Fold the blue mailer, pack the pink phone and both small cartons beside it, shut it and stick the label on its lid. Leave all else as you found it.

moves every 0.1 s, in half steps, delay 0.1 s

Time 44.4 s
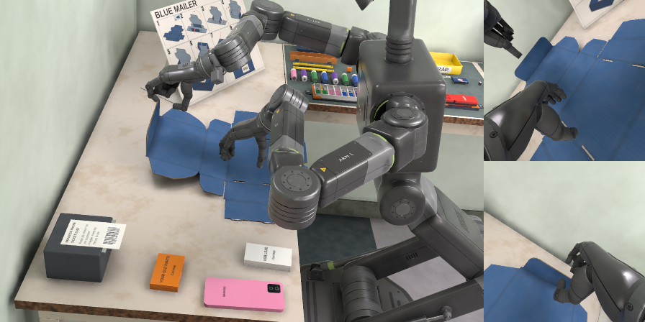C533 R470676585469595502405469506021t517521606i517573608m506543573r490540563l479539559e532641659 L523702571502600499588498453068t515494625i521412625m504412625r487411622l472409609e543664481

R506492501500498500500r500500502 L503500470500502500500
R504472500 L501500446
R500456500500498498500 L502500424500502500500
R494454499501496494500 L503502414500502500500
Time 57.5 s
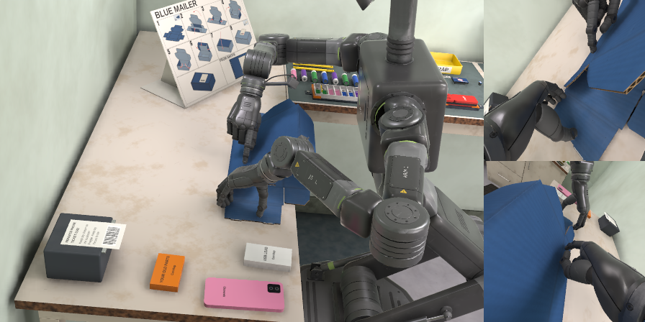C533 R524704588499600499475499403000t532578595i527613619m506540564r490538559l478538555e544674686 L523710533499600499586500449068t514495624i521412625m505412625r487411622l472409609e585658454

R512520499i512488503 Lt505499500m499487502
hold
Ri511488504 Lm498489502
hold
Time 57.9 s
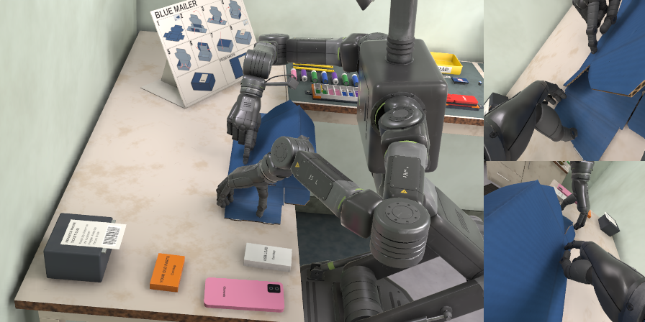C533 R524704588499600499475499403000t532578595i529613619m506540564r490538559l478538555e544674686 L523710533499600500586501449069t514495624i521412626m505411625r487411622l472409609e585658453

Ri510487504 Lt506498501
Ri510485504
hold
Ri509484504 L502534498m498490502
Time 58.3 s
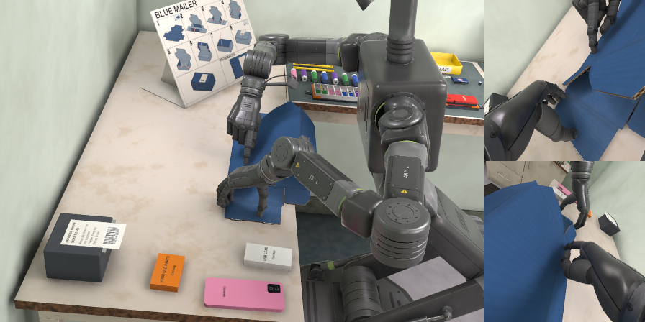C533 R524704588499600500475499403000t532578595i529613620m506540564r490538559l478538555e544674686 L523710533499600500586501449069t514495624i521412626m504411625r487411622l472409609e585658453

Li500500499
Ri509484504
Ri509483504 Lt507498500
Ri508483504 Lm498490502
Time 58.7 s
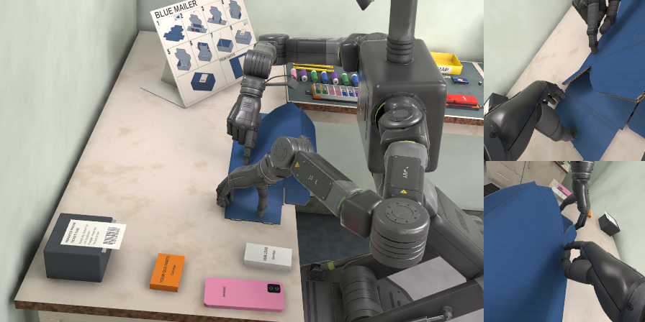C533 R524704587499600500475499403000t532578595i529612621m506540564r490538559l478538555e543674685 L523710533499600500586501449069t514495625i521412625m504411625r487411622l472409609e585658453

Ri508482504 Lt507497500
R512518501508492497500
R512518501i508482504 Lm497490502
hold
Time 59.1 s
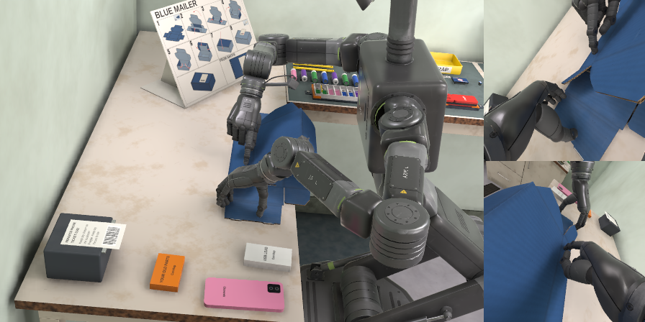C533 R524704587499600500475500403000t532578595i530611621m506540564r490538559l478538555e543674685 L522710533499600500586501449069t514496624i521412625m504411625r487411622l472409609e585658453

Ri507482504 Lt507496501
Ri507481505
Ri506481505
hold
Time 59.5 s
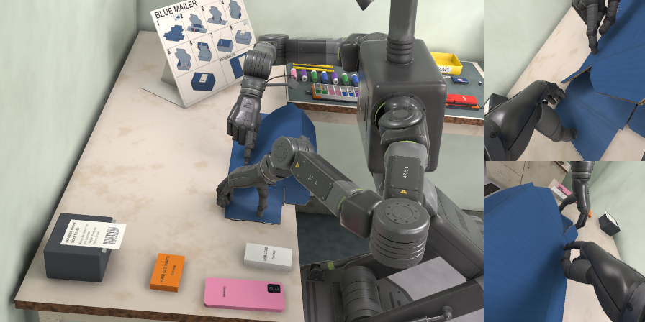C533 R524704587499600500475500403000t532578595i530611621m506540564r490538559l478538555e543674685 L523710533499600500586501449069t514495624i521412625m504411625r487411622l472409609e585658453

Lt508496501m497491502
Ri506482504
Lt508495501
Lt508495500
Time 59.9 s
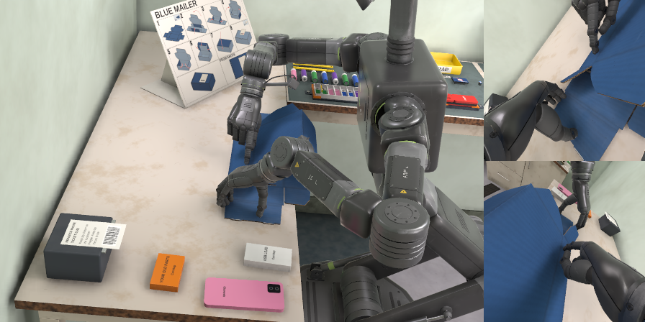C533 R524704587499600500475499403000t532578595i530609622m506540564r490538559l478538555e543674685 L523710533499600499586501448069t514495625i521412625m504411625r487411622l472409609e585659454

Ri505483503
hold
Ri505484503
hold
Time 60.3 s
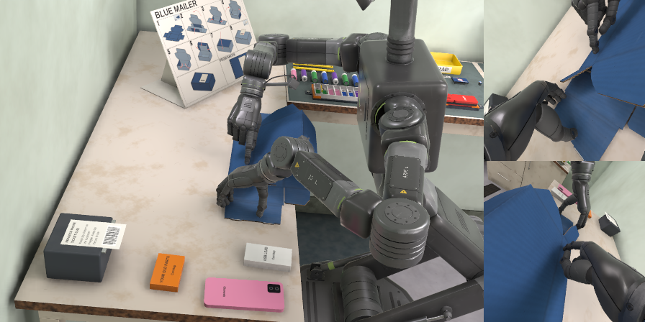C533 R524704587499600500476499403000t532578595i530609622m506540564r490538559l478538555e543674685 L523710533499600500586501448069t514495624i521412625m504411625r487411622l472409609e585659454

hold
Ri505485503 Lm497492502
Lt509494500
Ri504485504
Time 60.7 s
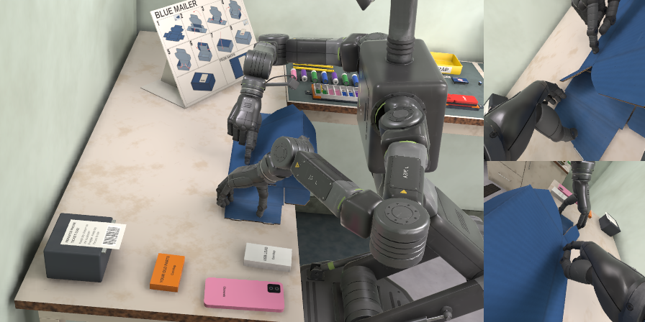C533 R524704587499600500476500403000t532578595i530609621m506540564r490538559l478538555e543674685 L523710533499600500586501448069t514495624i521412625m504411625r487411622l472409609e585658453

hold
Ri504485504 Lt508495501
R508516503i504486504
R498504502 Lt505496501m498492502
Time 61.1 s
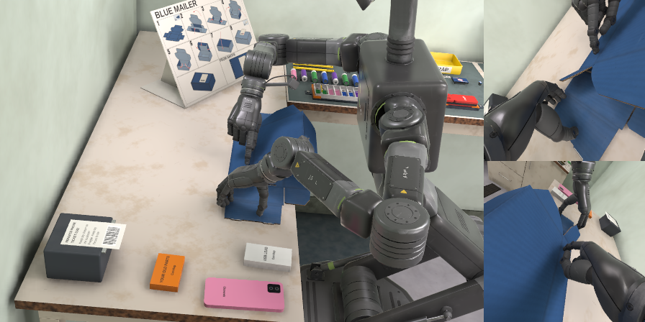C533 R524704587499600500476500403000t532578595i530609622m506540564r490538559l478538555e543674685 L523710533499600500586501448067t518493624i521412625m504411625r487411622l472409609e585659454

R486488503 Lt504497501
R470478503i502487503 Lt502498501
R455474504i501489502 Lm498493502
R445480503i500495500 Lt501500500m499493502
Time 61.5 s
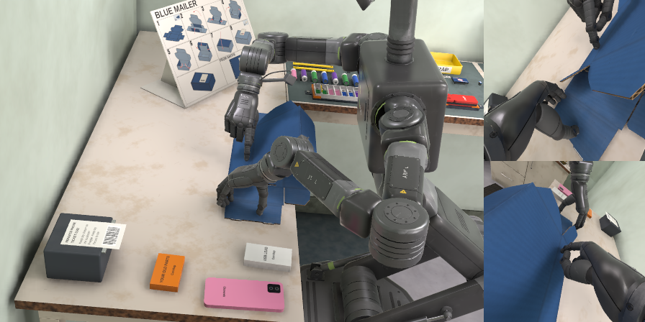C533 R521701588500600502477502403000t532578595i533598625m506540564r490538559l478538555e542671684 L523710533500600500586500449065t519492625i521412625m503411625r487411622l472409609e585659454

R440490502i500498500 Lt499500500
R443502502i499502499
R448508501i497510498 Lt498501500
R466508501i496512498 Lt498501500m499493503
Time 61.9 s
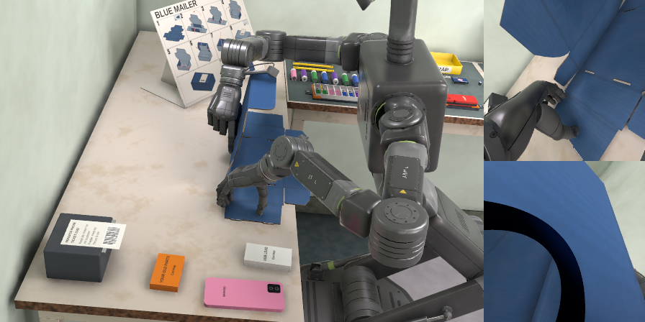C533 R510698588501600503479503402000t532578595i533594625m506540564r490538559l478538555e539669680 L523710533500600500586500449066t519492625i521412625m504411625r487411622l472409609e585659454

R486506501i497512497 Lt497501500
Ri498508498 Lt496502500
Lm499493502
R498502500 Lt495502500
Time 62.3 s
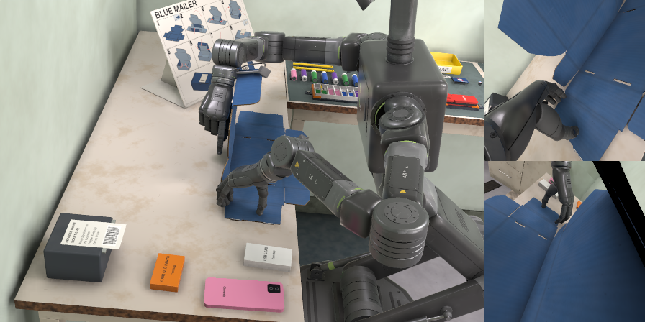C533 R506698589500600503479503402000t532578595i529608622m506540564r490538559l478538555e539669679 L523710533499600500586501449066t518493625i521412625m503412626r487411622l472409609e585659454

R498480500500502500500 Lm500493502
R500452502500504500500 Lt494502500
R504426500500504500500e492452499
R506414501 Lt493503499
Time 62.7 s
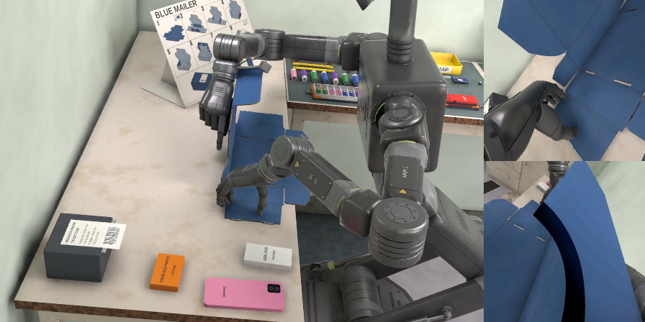C533 R506693589500600503477503403000t532578595i529610622m506540564r490538559l478538555e538667679 L522710533499600500586501450066t518493625i521412625m504412625r487411622l472409609e585659454

R506408499 Lt492503499
R506408499 Lm500492502
R508408497 Lt492503500
R512408499
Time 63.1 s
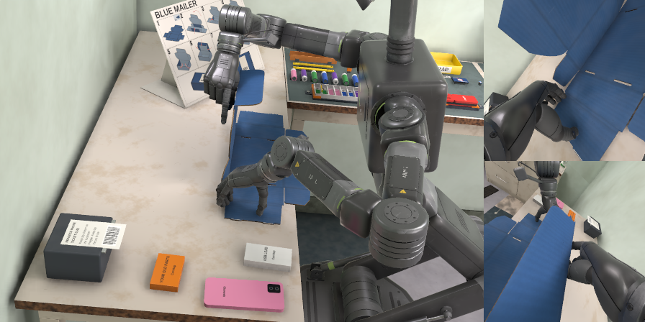C533 R508673589500600503476503403000t532578595i529610622m506540564r490538559l478538555e536655677 L522710533499600500587501450067t516494624i521412625m504412625r487411622l472409609e585659454

R519412510500502498500 Lt494502500m500492502
R525422529500504500500e512450517
R535440554498508500500
R541464576498510500500
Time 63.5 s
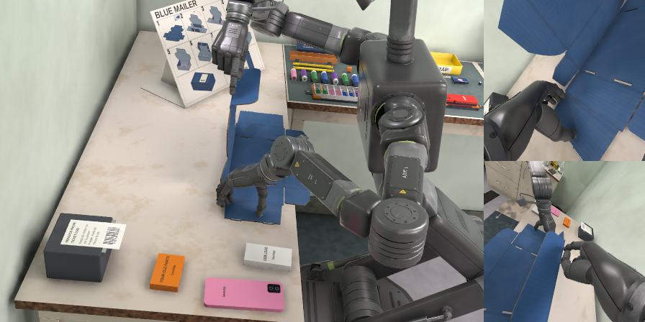C533 R512654592500600503475503403000t532578595i528610622m506540564r490538559l478538555e537644677 L522710533499600500586501450068t512495624i521412625m504412625r487411622l472409609e585659454

R541484591498512500500 Lt498502500
R543494595498512500500
R543504593498512500500 Lt499501500
R545510593498512500500e572514582
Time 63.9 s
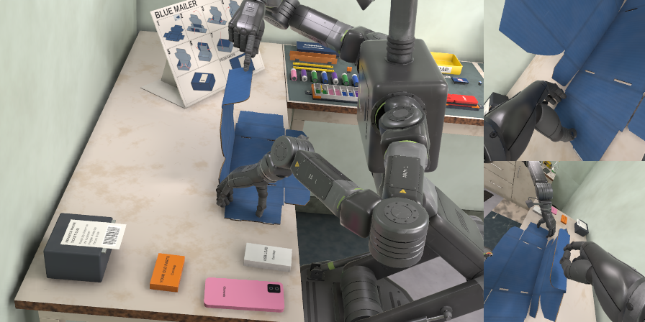C533 R522648610500600501467501406000t532578595i528610622m506540564r490538559l478538555e546644693 L522710533499600500587501450068t512495624i521412625m504412625r487411622l472409609e585659454

R547526589500514498500 Lt500501500
R546540583500514498500
R545550577500514498500 Lt501501500
R543554575500514498500
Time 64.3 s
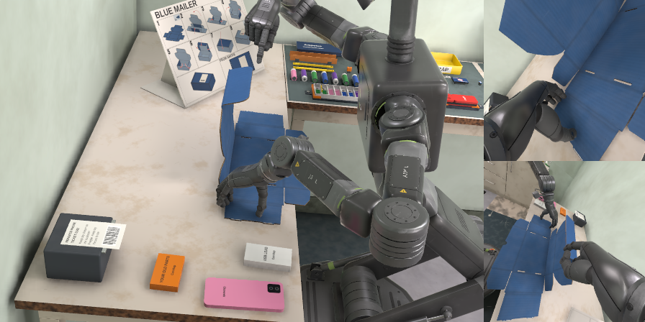C533 R532652629499600500457500410000t532578595i528610622m506540564r490538559l478538555e563649711 L522710533499600500586501450068t512495624i521412625m504412625r487411622l472409609e585658454

R530566557500510498500 Lt502501500
R514580538
R502594524 Lt503501500
R494600516502496500500
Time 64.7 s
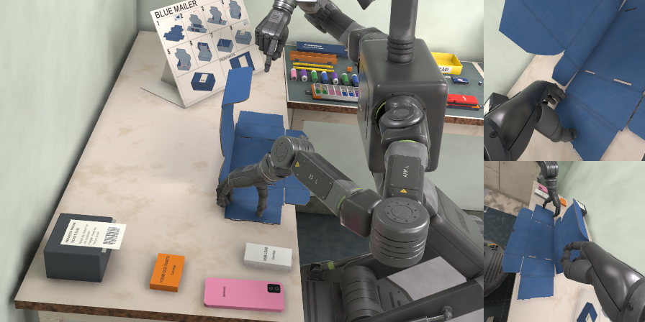C533 R539666642500600499451499413000t532578595i528610622m506540564r490538559l478538555e585655722 L522710533499600500586501450068t513495624i521412625m504411625r487411622l472409609e585658454

R493592511 Lt504500501
R493574509500498500500
R495544506
R496518500 Lt505500501
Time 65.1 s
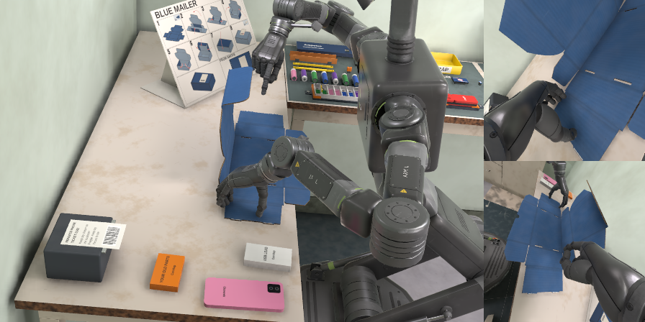C533 R539684645500600500452500412000t532578595i528610622m506540564r490538559l478538555e595659724 L522710533499600499586501449068t513495624i521412625m504411625r487411622l472409609e585658454

R496504498
Lm499493502
Lt505500500
Lt506500500
hold
R496502498 Lm498493503
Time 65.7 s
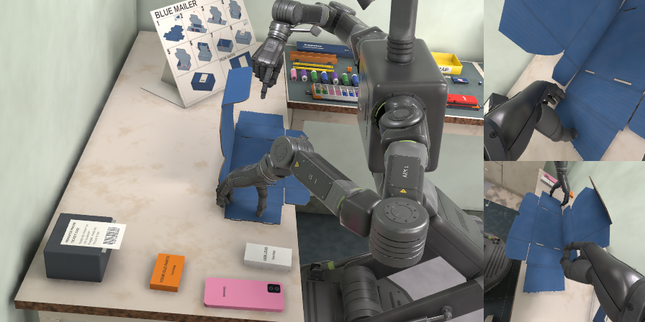C533 R539686646500600500453500412000t532578595i528610622m506540564r490538559l478538555e596659725 L522710533499600499586501449068t513495624i521412625m505412625r487411622l472409609e585658454

Lt507500501
Lt507499501
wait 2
R496500500 L504532496t508499500
R496490498e500490498 L504522496e498498500
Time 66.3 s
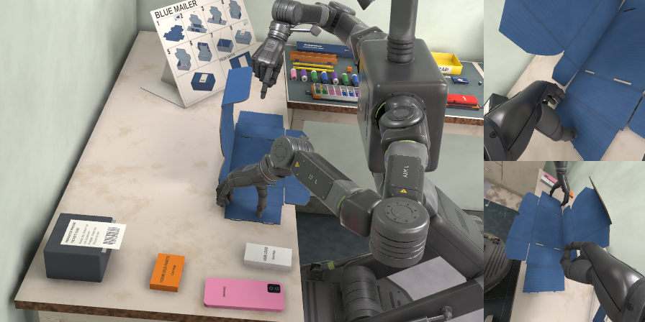C533 R539686646500600500453500412000t532578595i528610622m506540564r490538559l478538555e596659725 L522710533499600499586501449068t514495625i521412625m504412625r487411622l472409609e585658454

R498478498e500482498 L504506496m498493502e502486502
R500464498e502474496 L502488496498498496500t501499500e502476504
R500456500500498500500e501470494 L500466498t496500500e502470504
R500448500e499466494 L500448500t495500500m501503499e504466504
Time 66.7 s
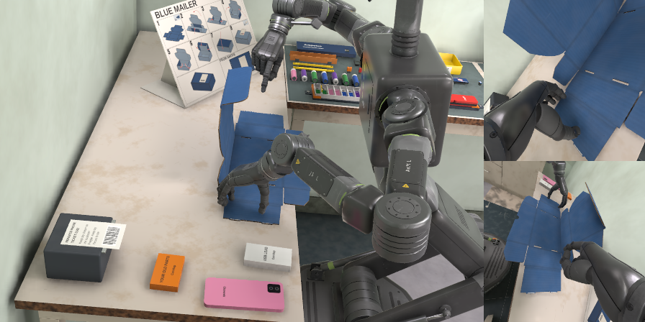C533 R539679645500600500453500412000t532578595i528610622m506540564r490538559l478538555e596656724 L523707533500600499586499449071t520494625i521412625m502405627r487411622l472409609e586655454

R502452500500500500500e499466494 L502450500t496500500m502506498e504464504
R500458500e501466494 L500458502e504466504
R498462500e503466494 L498460500t499500500m501503499e504466504
R498462500e501464494 L500460500e504464502
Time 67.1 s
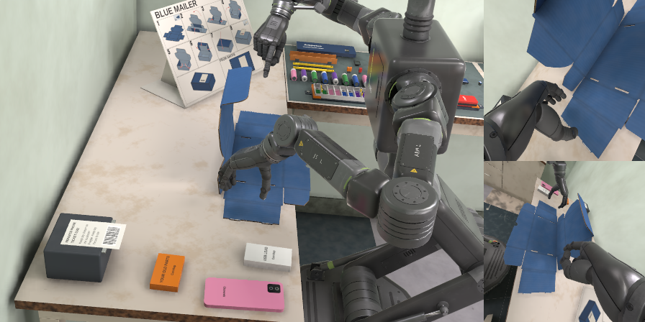C533 R539668645499600500453499412000t532578595i528610622m506540564r490538559l478538555e596648723 L523696533501600499586499450068t516494625i521412625m504411626r487411622l472409609e587648455

R500462500e500464496 L500460500m500501500e504464502
R500466500e500470496 L500466500e504470502
R500466500e500472496 L500468500e504472502
R500468500e500470496 L500470500e504472502
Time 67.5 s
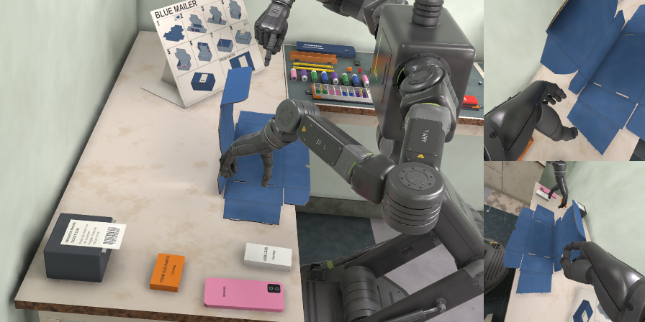C533 R539660645499600500453499412000t532578595i528610622m506540564r490538559l478538555e596641722 L523687533501600499586499450067t515494625i521412625m504412626r487411622l472409609e587641455

R500470500e500472496 L500470500e504472502
R498470500e500472496 L500468500e502472504
R498468500e499472494 L498468500e502474504
R498470500e499472494 L498470500e504474504
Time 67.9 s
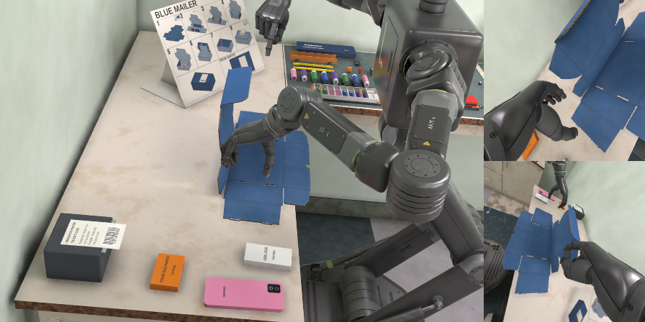C533 R538652645499600500453499412000t532578595i528610622m506540564r490538559l478538555e596635721 L523680533501600499586498450067t515494625i521412625m504412626r487411622l472409609e588634456

R500476500e502472496 L500478500e504474504
R500490500500500498500e502486496 L500490500500500498500e502490504
Re500502498
L500502500
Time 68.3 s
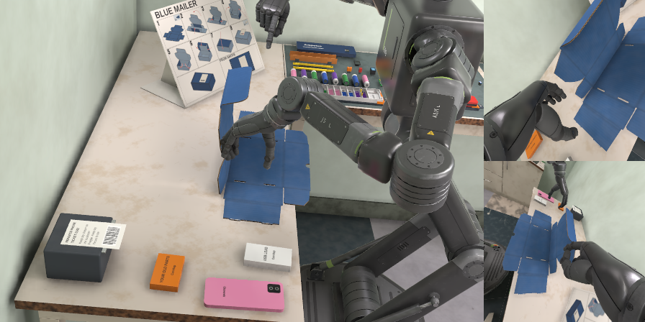C533 R538648645500600500453500412000t532578595i528610622m506540564r490538559l478538555e596630720 L523676533502600499586498450067t515494625i521412625m504412626r487411622l472409609e589630457

hold
hold
hold
B495501500
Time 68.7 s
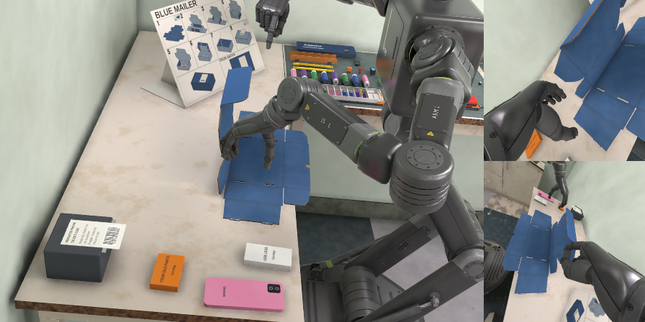C533 R538648645500600500453500412000t532578595i528610622m506540564r490538559l478538555e596630720 L523676533502600499586498450067t515494625i521412625m504412626r487411622l472409609e589630457

B484503499
B469506498
B458509497
B454510497
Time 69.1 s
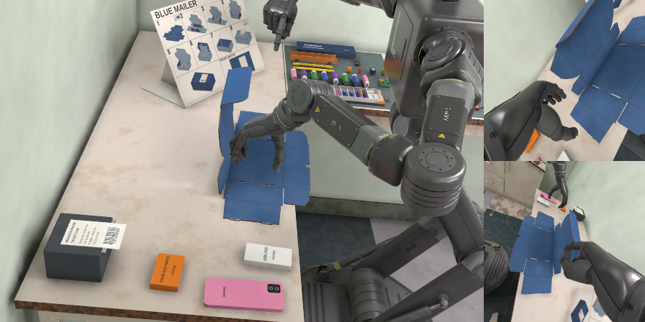C533 R547649644501600500453500412000t532578595i528610622m506540564r490538559l478538555e603630718 L531676531502600499586497449067t515494625i521412625m504412626r487411622l472409609e595630455

B458509497
B467507498
B481504499
hold
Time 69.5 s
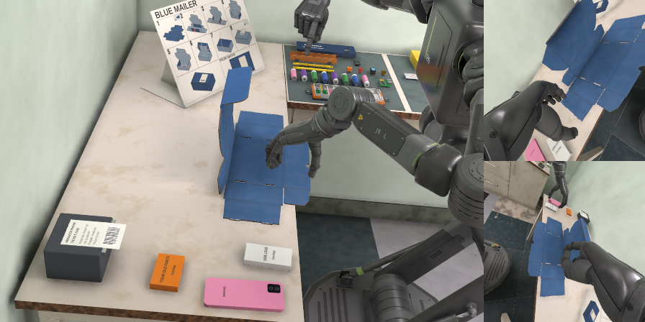C533 R566648639500600500452500412000t532578595i528610622m506540564r490538559l478538555e622630713 L549675527501600499586498449067t515494625i521412625m504412626r487411622l472409609e612630450

hold
hold
hold
hold
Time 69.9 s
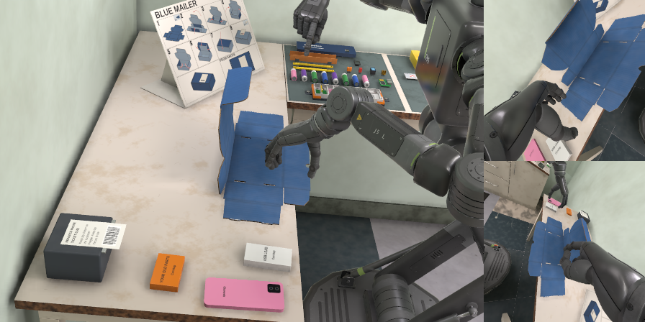C533 R564648639500600500452500412000t532578595i528610622m506540564r490538559l478538555e623630713 L547676527502600499586498449067t515494625i521412625m504412626r487411622l472409609e613630450

hold
hold
hold
Rt501498502
